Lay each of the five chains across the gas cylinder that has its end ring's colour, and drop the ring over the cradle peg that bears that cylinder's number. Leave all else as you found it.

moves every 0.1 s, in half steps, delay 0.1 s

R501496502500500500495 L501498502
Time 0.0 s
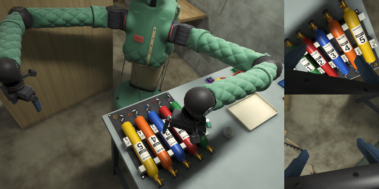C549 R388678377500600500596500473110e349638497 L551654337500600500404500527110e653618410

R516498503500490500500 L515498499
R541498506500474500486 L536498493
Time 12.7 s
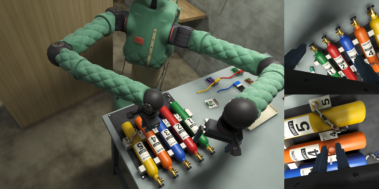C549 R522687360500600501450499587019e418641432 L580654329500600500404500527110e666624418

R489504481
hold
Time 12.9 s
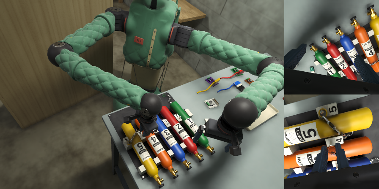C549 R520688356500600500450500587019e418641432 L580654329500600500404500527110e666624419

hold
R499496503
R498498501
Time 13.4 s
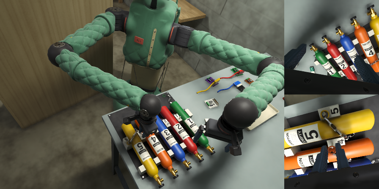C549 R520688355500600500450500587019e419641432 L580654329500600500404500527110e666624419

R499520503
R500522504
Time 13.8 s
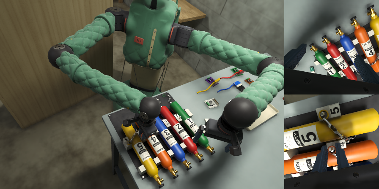C549 R520693356500600500450500587019e418644431 L580654329500600500404500527110e666624419

R501510504500500500508
hold
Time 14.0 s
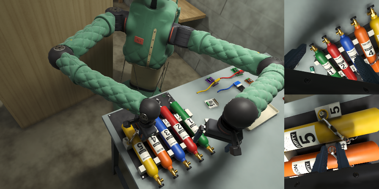C549 R520695356500600500450500587029e418645431 L580654329500600500404500527110e666624419

hold
hold
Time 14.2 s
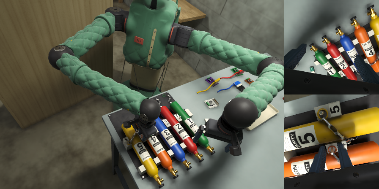C549 R520695356500600500450500587027e418645431 L580654329500600500404500527110e666624419

hold
R499476503
R498456505
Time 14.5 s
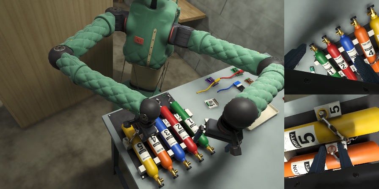C549 R520695356500600500450500587027e418645431 L580654329500600500404500527110e666624419

R500446522500506500500e504478500
R504450544500514500500e492478507
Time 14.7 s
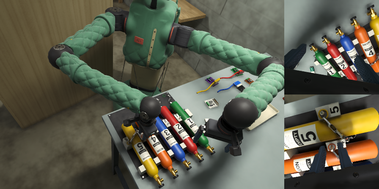C549 R520691356500600500450500587027e418643431 L580654329500600500404500527110e666624419

R506468573500524500500e482490509
R507490592500532500500e473500512
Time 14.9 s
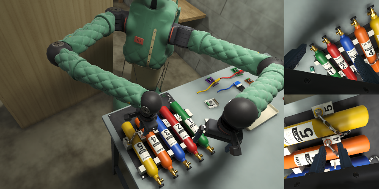C549 R521686360500600500454500589027e417640432 L580654329500600500404500527110e666624419

R506502600500536500500e471504513
R507504604500536500500e473506512
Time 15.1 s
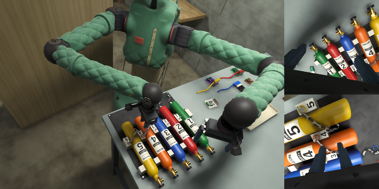C549 R521685370500600500465500594027e413639434 L580654329500600500404500527110e666624419

R509506603500534500500e476506511
R509510603502534499500e478506510
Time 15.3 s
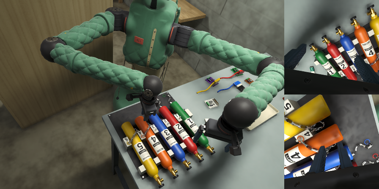C549 R522685380500600499478501597027e409638436 L580654329500600500404500527110e666624419

R508518602502534499500e482508509
R508520595502534499500
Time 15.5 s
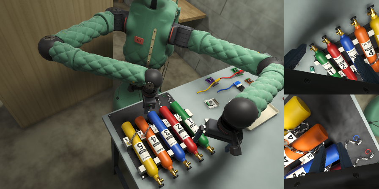C549 R523687391500600499490501599027e406638438 L580654329500600500404500527110e666624419

R506518573502526499500
R504514550502518499500
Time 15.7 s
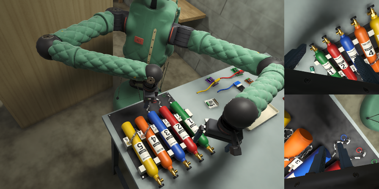C549 R524689401500600499502501600027e404638439 L580654329500600500404500527110e666624419

R502508527
R500500511500502500500
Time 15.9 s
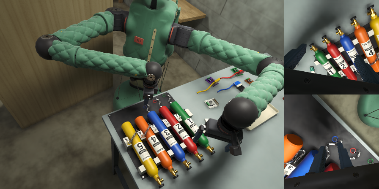C549 R525691406500600500509500600027e403639439 L580654329500600500404500527110e666624418

hold
hold
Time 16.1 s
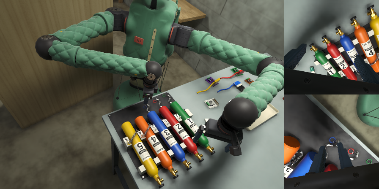C549 R525691407500600499510501599027e403639440 L580654329500600500404500527110e666624418

R495514504
R493534505
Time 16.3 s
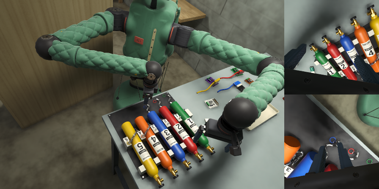C549 R525691407500600500510501599027e403639440 L580654329500600500404500527110e666624418

R489550504
R489554504502500499500e496534500
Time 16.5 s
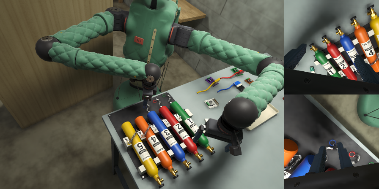C549 R524696408500600500510500599027e402641440 L580654329500600500404500527110e666624418

R493546505
R497532503500494500500
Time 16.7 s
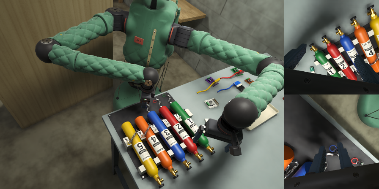C549 R523702408500600501510500599027e401644440 L580654329500600500404500527110e666624418

R503516501500474500500
R509504501500452500500
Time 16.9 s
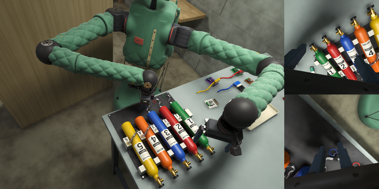C549 R523705408500600501506499600027e401646440 L580654329500600500404500527110e666624418

R511500500499442498500
R510500498499444498473
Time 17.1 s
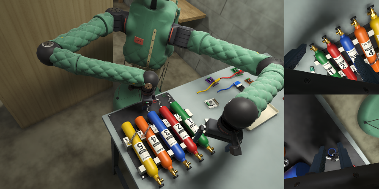C549 R524706408500600501486499599027e402647439 L580654329500600500404500527110e666624419

R504500500500464500500
R501498502e507500495
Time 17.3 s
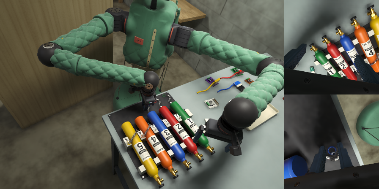C549 R525706407500600501467500595027e403649439 L580654329500600500404500527110e666624418

R501498502500498500500
hold
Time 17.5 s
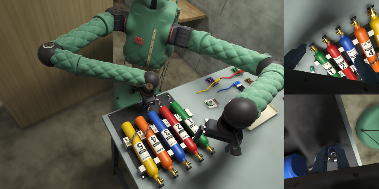C549 R525706407500600501466499594019e403648438 L580654329500600500404500527110e666624418

hold
hold
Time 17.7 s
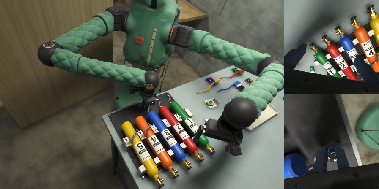C549 R525706407500600501465499594019e403648438 L580654329500600500404500527110e666624418

hold
R504480499
R511460494498498501500
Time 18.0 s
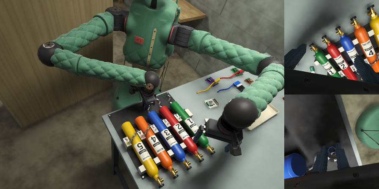C549 R525706407500600501465499594019e403648438 L580654329500600500404500527110e666624418

R522436485498494501500
R531422474500492500500
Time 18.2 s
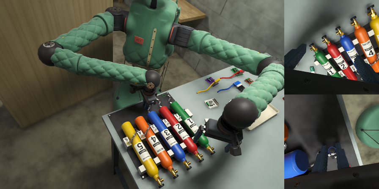C549 R526703406500600500465500594019e404646438 L580654329500600500404500527110e666624419

R540420459500492500500
R543432450500492500500e557470476
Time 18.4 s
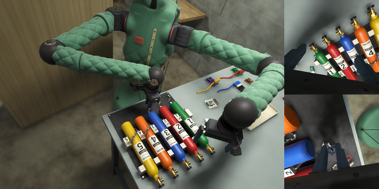C549 R530694404500600500462500593019e408642436 L580654329500600500404500527110e666624419

R546448436497492499500
R544468424497492499500
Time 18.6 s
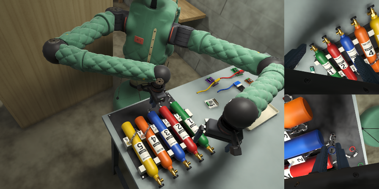C549 R534687398500600501459499591019e414638434 L580654329500600500404500527110e666624418

R528488415497492499500
R510502408497492499500
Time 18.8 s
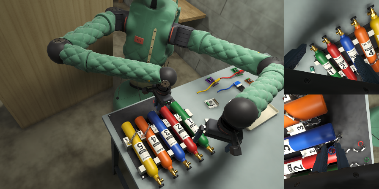C549 R539684390500600500457500590019e420637431 L580654329500600500404500527110e666624418

R487514409498492501500e531520486
R472518419498494501500e518520491
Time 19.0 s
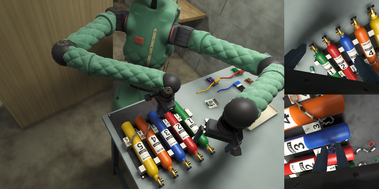C549 R541684380500600500454500589019e425638430 L580654329500600500404500527110e666624418

R472514436497496499500e511518494
R478510459497496499500
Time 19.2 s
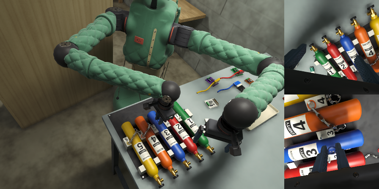C549 R538686371500600500452500588019e426639429 L580654329500600500404500527110e666624418

R488504479
hold
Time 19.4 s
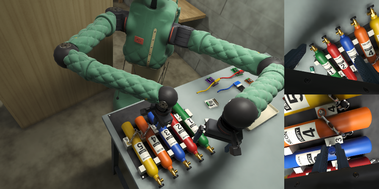C549 R536688366500600500450500587019e426639429 L580654329500600500404500527110e666623419

R499496503
hold
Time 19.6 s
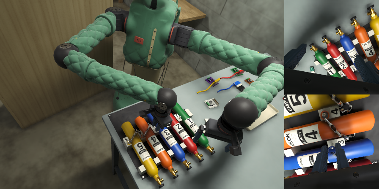C549 R536688365500600499450501587019e426640429 L580654329500600500404500527110e666624419

R499498503
R499506503
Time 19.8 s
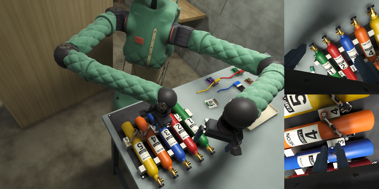C549 R536688365500600499450501587019e426640429 L580654329500600500404500527110e666624419

R499514503503500501500
R499520503
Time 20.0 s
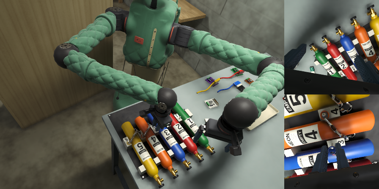C549 R536689365500600499450501587019e426640429 L580654329500600500404500527110e666624419

R500520504
R500520504
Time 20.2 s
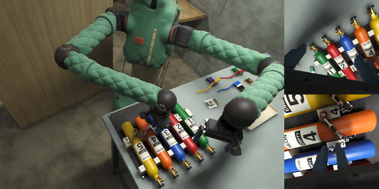C549 R536691365500600501450499587019e427642428 L580654329500600500404500527110e666624418

R500518504499500498510
R501510504499500498508
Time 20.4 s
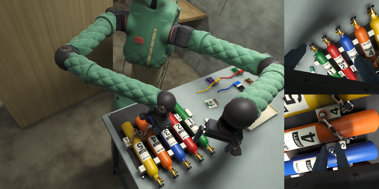C549 R536694365500600500450499587019e426643428 L580654329500600500404500527110e666624418

hold
hold
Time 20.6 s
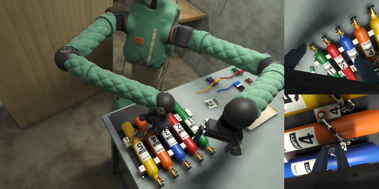C549 R536695365500600500450500587020e426644428 L580654329500600500404500527110e666624419

hold
hold
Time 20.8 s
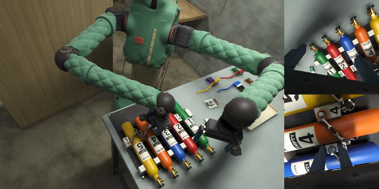C549 R536695365500600500450500587027e426644428 L580654329500600500404500527110e666624419

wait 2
R499478503
R498458507e512482498
